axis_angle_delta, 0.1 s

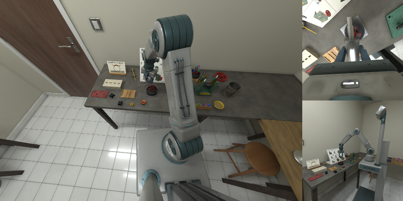R 558 116 963, 1 0 -100, -63 -78 -1, 42. Base. Camera -7 145 1565, 53 -4 -85, -8 -100 0

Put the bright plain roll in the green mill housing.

position: -0.3 -6.1 2.0; rotation: 0.00 0.00 -1.00 7.5; gripper: 3.2
base: 0.0 0.0 0.0
